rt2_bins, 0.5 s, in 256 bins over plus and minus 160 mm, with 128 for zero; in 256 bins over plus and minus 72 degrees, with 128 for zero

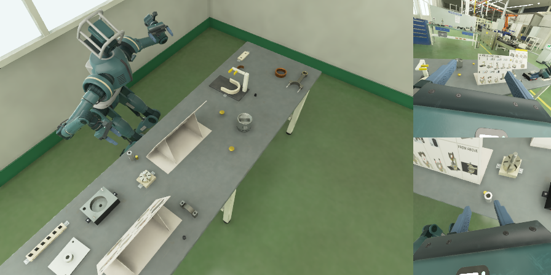R 297 -495 179, 58 5 -82, 12 -99 2, 52. L 361 183 416, 73 -68 -7, -68 -73 -3, 110. Base. Camera 1041 -1213 1409, -16 56 -81, 97 26 -1

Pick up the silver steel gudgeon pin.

0 141 120 98 129 130 118 135 128 128 128 128 128 128 0 128 128 128
